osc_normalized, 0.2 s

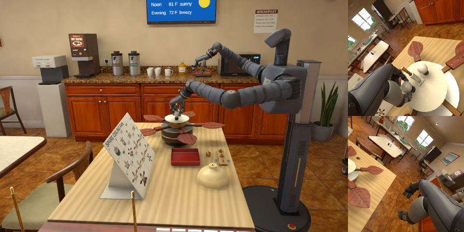R 520 -370 1174, 17 0 -99, 99 0 17, 41, tips 15 19 125, 24 75 125, 6 75 125, -10 40 66, -22 39 60. L 663 37 965, 0 -2 -100, -94 34 -1, 15, tips 12 -25 124, 17 -66 125, 7 -45 69, -10 -41 62, -22 -40 56. Base. Camera 573 1484 1437, 7 -95 -32, -100 -7 -1

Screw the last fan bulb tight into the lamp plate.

[0.000, 0.000, 0.000, 0.000, 0.000, 0.000, 0.14, 0.000, 0.000, 0.000, 0.000, 0.000, 0.000, 0.000, 0.000, 0.000, 0.000, 0.000, 0.000, 0.000, 0.000, 0.000, 0.000, 0.000, 0.000, 0.000, 0.000, 0.000, 1.00, -0.023, -0.013, 0.000, 0.016, 0.007, 0.000, 0.000, 0.000, 0.000, 0.000, 0.000, 0.000, 0.000, 0.000, 0.000, 0.000, 0.000, 0.000]
